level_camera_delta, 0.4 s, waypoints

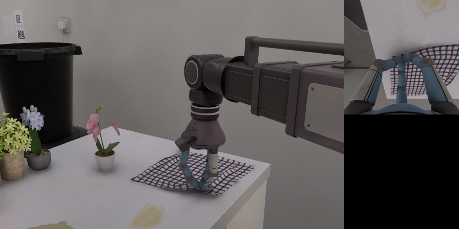R 66 354 680, -1 100 -2, -44 1 90, 0, tips 0 -5 146, 10 6 146, -6 4 146. Camera 1367, 0 28 96, 100 0 0

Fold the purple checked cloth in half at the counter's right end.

R507490511478500521501t500513492i483490489m514491489
